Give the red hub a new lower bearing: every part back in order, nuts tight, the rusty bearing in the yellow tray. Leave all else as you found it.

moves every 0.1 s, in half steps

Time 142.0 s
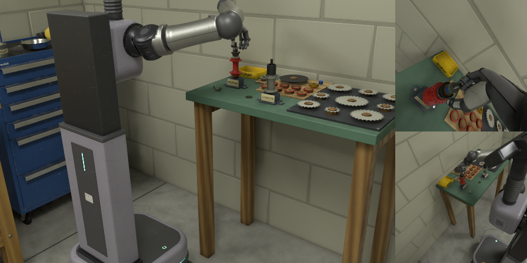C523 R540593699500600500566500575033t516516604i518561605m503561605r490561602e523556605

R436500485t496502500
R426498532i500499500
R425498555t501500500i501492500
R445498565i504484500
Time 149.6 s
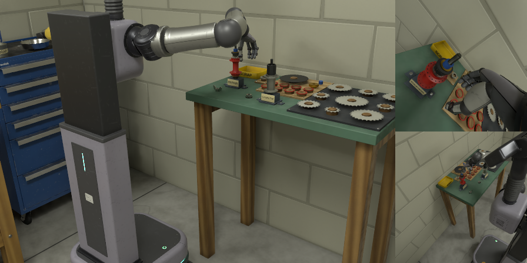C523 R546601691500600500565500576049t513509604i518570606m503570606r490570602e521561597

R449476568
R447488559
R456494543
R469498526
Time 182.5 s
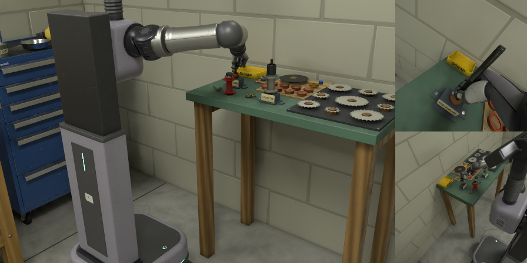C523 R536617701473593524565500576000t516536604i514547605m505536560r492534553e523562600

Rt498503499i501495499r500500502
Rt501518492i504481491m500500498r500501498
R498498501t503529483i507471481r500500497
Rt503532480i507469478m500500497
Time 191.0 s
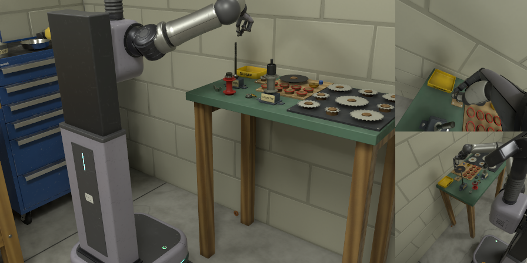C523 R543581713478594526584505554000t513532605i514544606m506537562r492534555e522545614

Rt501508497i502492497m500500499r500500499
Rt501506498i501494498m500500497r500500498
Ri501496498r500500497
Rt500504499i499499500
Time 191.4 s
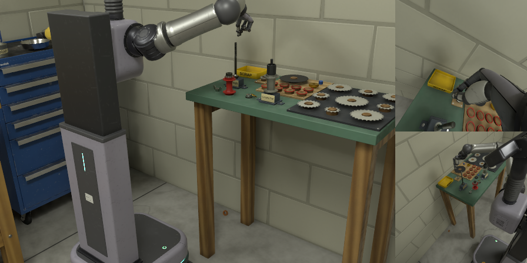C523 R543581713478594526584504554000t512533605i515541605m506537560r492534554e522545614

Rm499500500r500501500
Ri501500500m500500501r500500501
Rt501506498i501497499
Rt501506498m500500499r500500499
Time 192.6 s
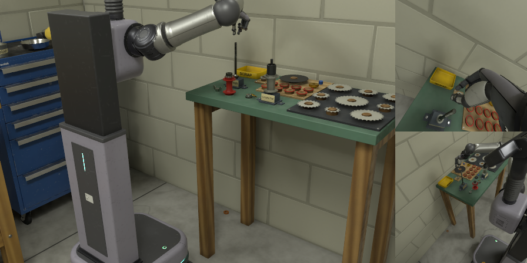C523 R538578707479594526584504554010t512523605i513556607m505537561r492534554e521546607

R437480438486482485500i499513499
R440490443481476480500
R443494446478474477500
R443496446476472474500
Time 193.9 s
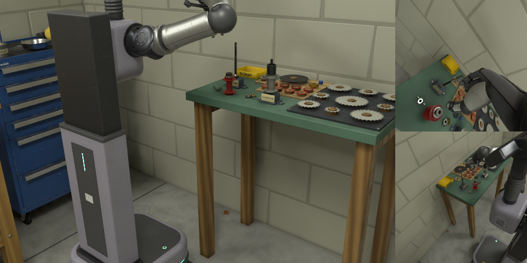C523 R518576684500600500566500575029t512511604i513568606m505537562r492534556e517549594

hold
hold
hold
hold
R497498503
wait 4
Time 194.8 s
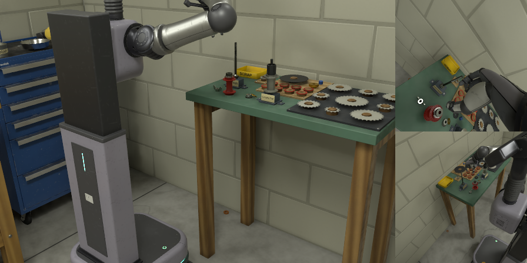C523 R518575685500600500566500575029t512511604i513568606m505537562r492534556e517548595

R540510520505500506500t500504500i500496499e509516505
R582520539509500511500t501513499i501487498m500500498r500500498
R614528552512500516500t501505500i501495500m500499500r500500499
R625532556514500517500t500498500i500502500r500500501
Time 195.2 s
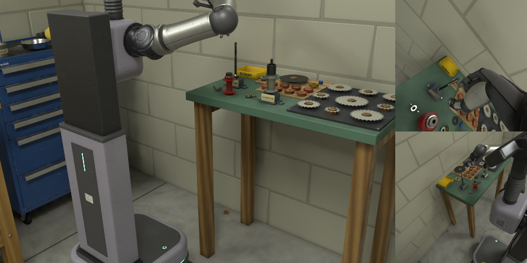C523 R528578690495600504566501575017t513519604i513559604m505537561r492534554e519550596

R625532556514500515500m500500501r500500501
R625534558516500515500i499504500
R619546556516500515500
R611562554516500515500
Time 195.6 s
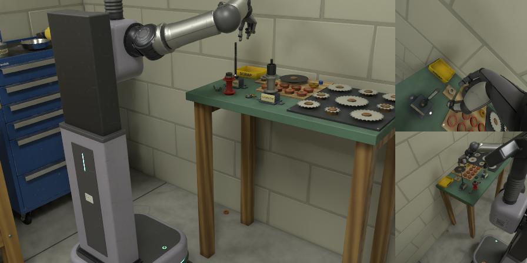C523 R548584699484598512565501576025t512513604i512565605m505537562r492534556e522550604

R594578549513500512500
R577590544512502510500e521534556
R558600538510502509500
R545608532510502509500
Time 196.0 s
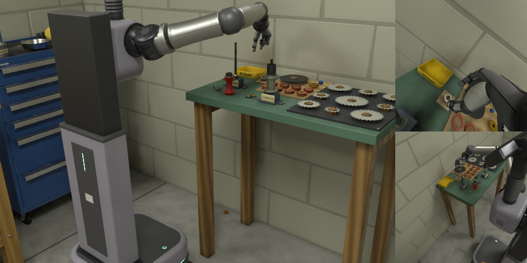C523 R563598707477596518565501576026t512513604i512565605m505537562r492534556e525554614

R537612530508500507500
R532608526508500507500
R520584518
R510554509
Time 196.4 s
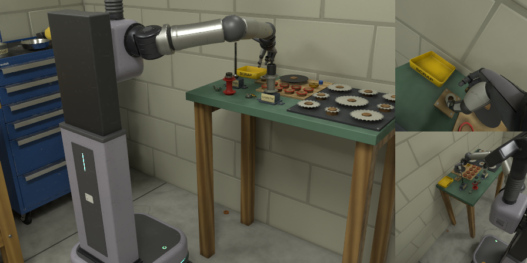C523 R568614712473594522565501576026t512513604i512565605m505537562r492534556e527562621

R501524502
R498508501
hold
hold
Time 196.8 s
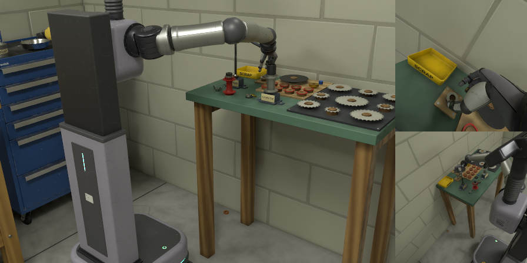C523 R569620712473593523565500576026t512513604i512565605m505537562r492534556e527563623

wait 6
R496496499
hold
hold
R498498499
hold
hold
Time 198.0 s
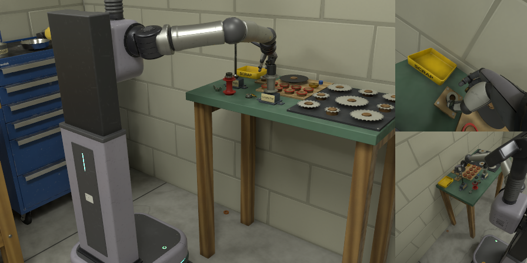C523 R569619712473593523565500576026t512513604i512565605m505537562r492534556e527563622

hold
R500532500t500499500i500502500
R504560501
R504562501
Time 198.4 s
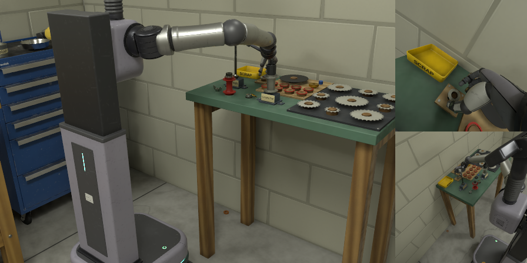C523 R569625712473593523565500576027t512512604i512567605m505537562r492534556e527565623

R502542501
R500520500
R498508499
hold
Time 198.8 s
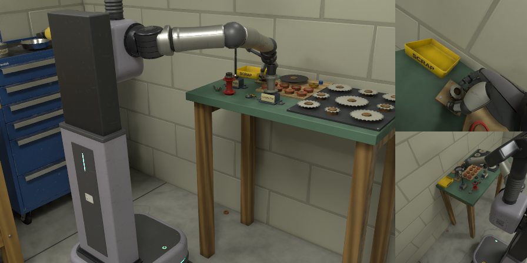C523 R570629712473593523565500576027t512512604i512567605m505537562r492534556e528567625

hold
hold
Rt500505500i500496500
Ri500495500
Rt500505500
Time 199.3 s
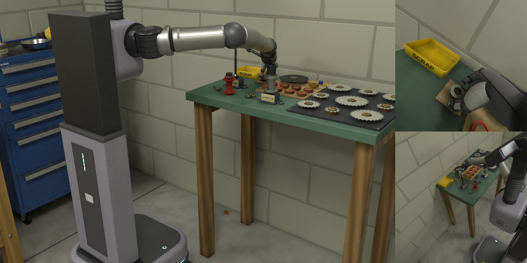C523 R570630712473593523565500576023t512515604i512564605m505537562r492534556e528567625

Rt500504500i500495500
Rt500504500i500496500
Ri500496500
Rt500499500i501500500
Rt501505499i501494499m500500499r500500499
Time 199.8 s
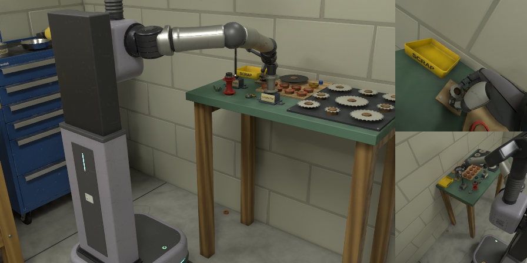C523 R570630712473593523565500576018t512518604i512560605m505537562r492534556e528567625

Rt501512497i502488497m500500497r500500497
Rt502517496i502484496
Rm500500497
Rt501516496i501484496m500500497r500500498
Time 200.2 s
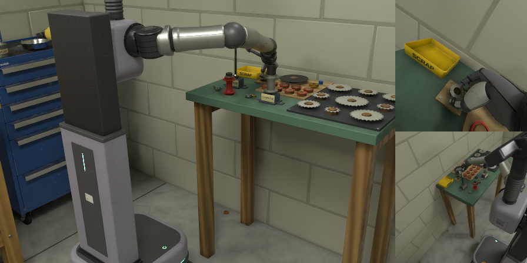C523 R570630712473593523565500576015t513520604i513558605m505537559r492534553e528567625

Rr500500498
R498494501m500500497r500500498
R498488501r500500498
R496482501
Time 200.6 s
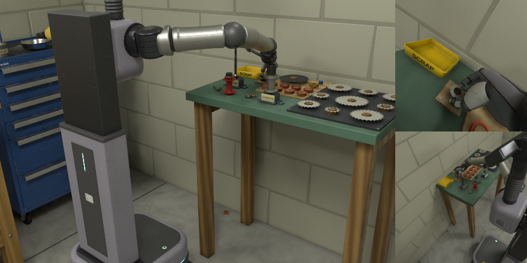C523 R570629712473593523565500576015t513520604i512558605m506537556r492534551e528567625

R496480499t501516496m500500498r500501498
hold
R498490499
Rm500501498r500501498
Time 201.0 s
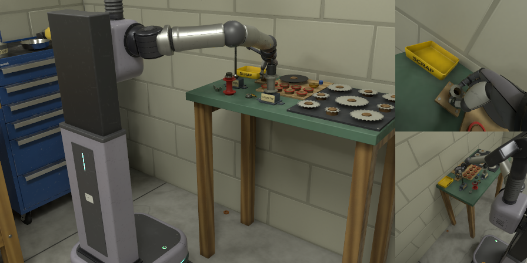C523 R570627712473593523565500576015t513520604i512558605m506537554r492535549e527566624

hold
hold
R498474499
R496448499e498488485
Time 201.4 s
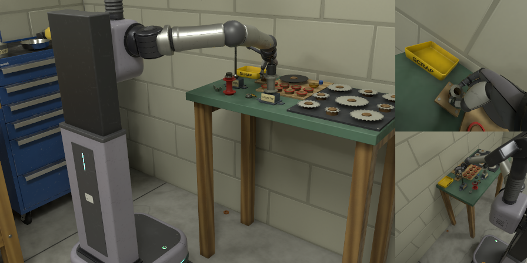C523 R570626712473593523565500576015t513520604i512558605m506538553r492536547e527566624

R488416497e497474476
R477396493
R465380490
R460370486500500500500
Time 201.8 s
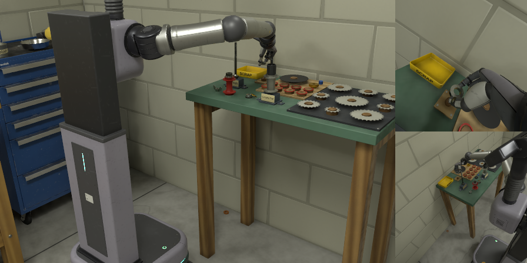C523 R567610712473593523565500576015t513520604i512558605m506538553r492536547e527560619

R455366483
R449368481
R432382476
R413400470e483482443
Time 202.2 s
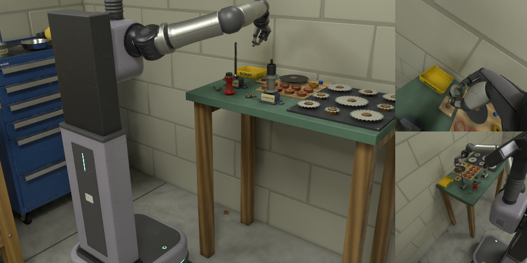C523 R561591709473593524566500576015t513520604i512558605m506538553r492536547e524552612

R394430462t500516496r500501500
R387462458
R404500465
R432524478
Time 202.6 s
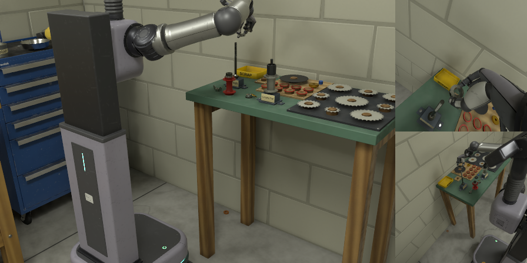C523 R542581702473593524566500575015t513520604i512558605m506538553r491537547e521552602

R462528489
hold
hold
hold
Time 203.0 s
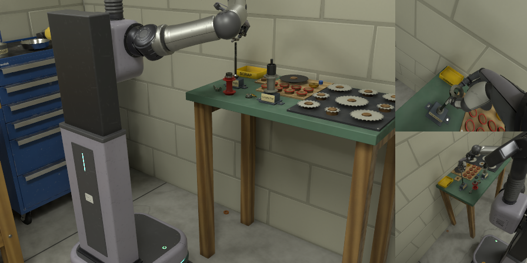C523 R537584700473593523565500576015t513520604i512558605m506538553r491537547e521554599

hold
hold
hold
R499500502
hold
R499500502
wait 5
R498504501
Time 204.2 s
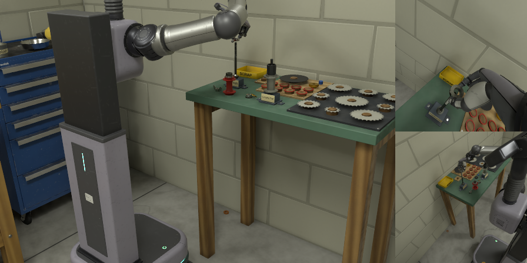C523 R537584701473593523565500576015t513520604i512558605m506538553r491537547e521554599

R498510501
R498518501
R498530501
R498556501
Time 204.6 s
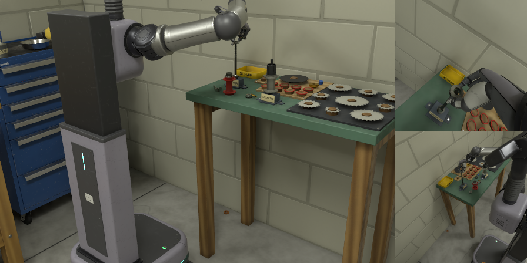C523 R537587701473593523565500576015t513520604i512558605m506538553r491537547e521555599

R498582501
R498600501
R498608499
R498610499
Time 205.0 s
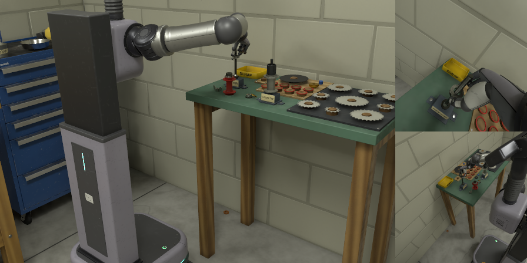C523 R537605701473593523565500576015t513520604i512558605m506538553r491537547e522558599

R496606501
R498586501
R498560501t499516496
R498536499
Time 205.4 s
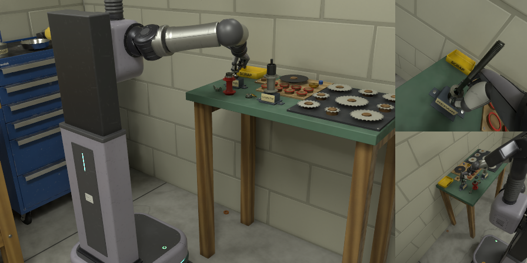C523 R537619701473593523565500576015t512520604i512558605m506538553r491537547e523561600

R498522499
R498516499
R498512501
hold
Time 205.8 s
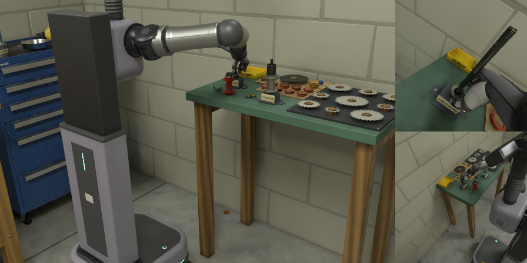C523 R537622701473593523565500576015t511520604i512558605m506538553r491537547e523561601

hold
R498502499
Rt502515496
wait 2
Rt501508498i502492498
R498502501500502500500t499500500i500499500
Rt500499500i500501500
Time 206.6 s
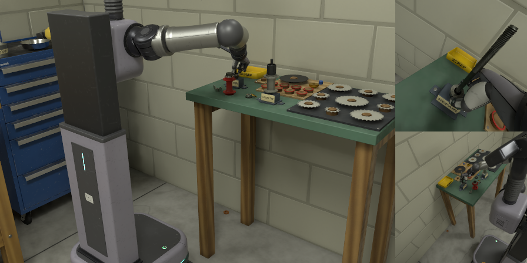C523 R537622701473593524566500575017t511519604i512559605m506538553r491537547e523561601

R498500501500500500500t499497500i499503500
R498490499t500497500i500504500
R498480499t500495500i500505500m500499502r500499502
R498474499t501496500m500499506r500499504
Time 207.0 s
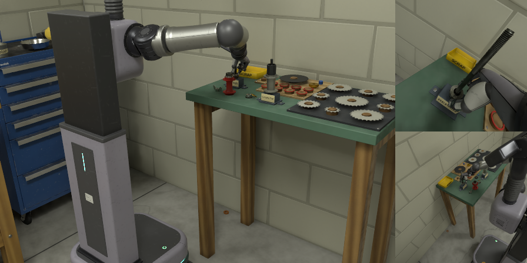C523 R537621701473593524566500575023t511515604i512564605m506537553r492536548e523561601

R498474499m500499507r500499504
Rt501499500m500499506r500499505
Rm500500504r500499504
Rt501500500m500500503r500499504
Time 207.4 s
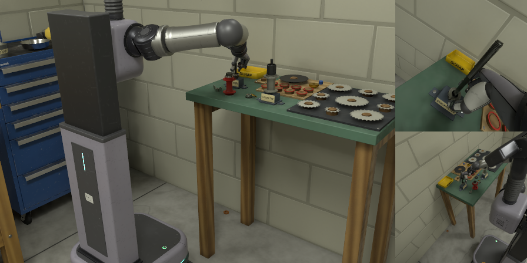C523 R537618701473593524566500576025t512514604i512565605m506536561r492534554e523561600

hold
hold
Rt500508500i500491500
Rt501505500i501495500
R498498501t502521495i503479495m500500498r500500499
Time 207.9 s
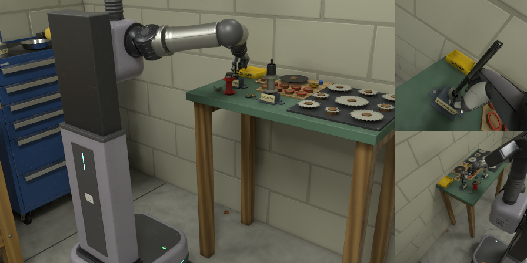C523 R537618701473593524566500576016t513519604i513559605m506536562r492534555e523561600

Rt500504500i500495500m499500500r500499500
Rt500501501i500498501m500500501
Rt499497502i499507502r500500501
Rt500506499i501493498m500501500
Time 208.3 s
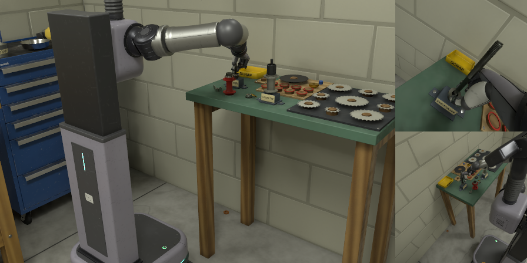C523 R537618701473593524566500576010t513524604i513555605m506536562r492534555e523561600

Rt502525490i504474489m500500498r500501498
Rt501507498i501493498m500500499r500500499
Rt502515495i502485494m500500498r500500498
R498502499t500493502i498506502m500500501r500500501
R498508499t500497501i499502501
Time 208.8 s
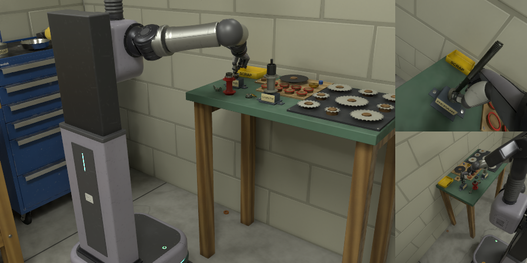C523 R537618701473593524566500576000t513531603i513549604m505537561r492534554e523561600

R498516499t500502499i500497499m500500499r500500499
R498518499t500497501i500502501m500500501r500500501
R496522499e502512501
R496526499t499495501i499504501
